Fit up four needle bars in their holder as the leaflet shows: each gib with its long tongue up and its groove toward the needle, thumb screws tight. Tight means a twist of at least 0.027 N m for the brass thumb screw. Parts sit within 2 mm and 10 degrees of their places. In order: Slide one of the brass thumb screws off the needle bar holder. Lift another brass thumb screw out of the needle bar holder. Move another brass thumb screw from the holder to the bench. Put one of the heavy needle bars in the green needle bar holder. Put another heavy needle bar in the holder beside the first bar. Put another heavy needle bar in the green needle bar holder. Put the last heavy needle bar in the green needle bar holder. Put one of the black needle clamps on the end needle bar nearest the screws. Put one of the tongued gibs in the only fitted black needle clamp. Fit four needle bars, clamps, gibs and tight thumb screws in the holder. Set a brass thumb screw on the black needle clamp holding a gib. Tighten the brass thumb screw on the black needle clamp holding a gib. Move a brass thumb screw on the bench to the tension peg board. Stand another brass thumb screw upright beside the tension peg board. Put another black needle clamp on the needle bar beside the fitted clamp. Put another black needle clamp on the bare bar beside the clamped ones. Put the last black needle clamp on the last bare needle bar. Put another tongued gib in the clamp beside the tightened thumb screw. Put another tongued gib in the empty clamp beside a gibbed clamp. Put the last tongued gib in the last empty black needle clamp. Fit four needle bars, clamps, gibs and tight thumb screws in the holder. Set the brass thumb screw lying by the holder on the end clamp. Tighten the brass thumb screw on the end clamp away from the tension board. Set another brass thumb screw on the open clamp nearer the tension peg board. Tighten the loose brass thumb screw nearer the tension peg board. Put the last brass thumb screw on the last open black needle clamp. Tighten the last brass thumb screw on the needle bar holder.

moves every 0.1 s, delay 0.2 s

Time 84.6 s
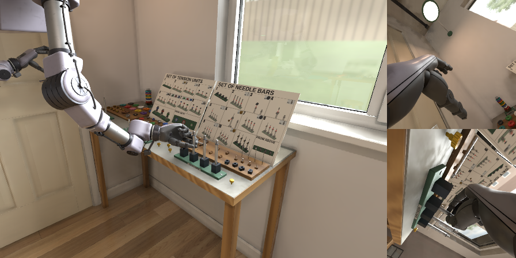C521 R504590445577512438562503578004t515538623i521558625m505557624r488543556l472541551e418530403 L320524550552537577467592478096t515512623i526395624m505394625r484394622l460398603e254506439

Rt500500499i500501500m500501500
Rt500499500i500501500m500501500
Rt500495500i501505500m500505500
Rt500492501i501506500m500506500r500498504l500498504
Rm500506500r500499505l500499504
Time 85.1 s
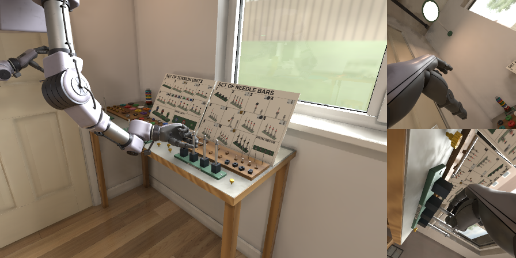C521 R504590445577512438562503578009t515536623i522560625m505559625r488543556l472541551e418530403 L320524550552537577467592478096t515512623i526395624m505394625r484394622l460398603e254506439

Rr500499505l500499504
Rr500499505l500499504
Rr500499505l500498505
R499500501r500499504
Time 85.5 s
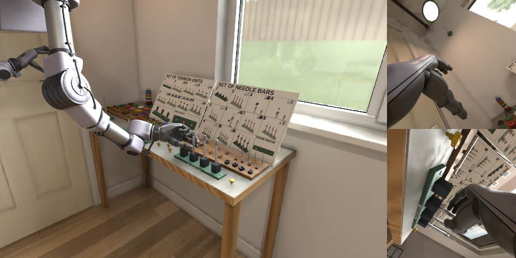C521 R504590445577512438562503578022t515529624i522566625m505565625r488542561l473539555e418530403 L320524550552537577467592478096t515512623i526395624m505394625r484394622l460398603e254506439

R497499502
R494499505500500501500r500499501
R492498507502500503500
R492497510506501507500
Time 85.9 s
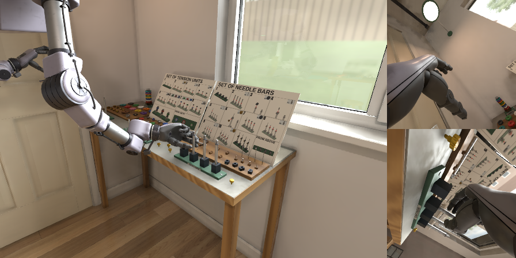C521 R503589446578513438562503578022t515528624i522566625m505566625r489540565l473537559e418530404 L320524550552537577467592478096t515512623i526395624m505394625r484394622l460398603e254506439

R493496512510501511500
R498495516515502517500
R503495520520503523500
R508495525523503525500
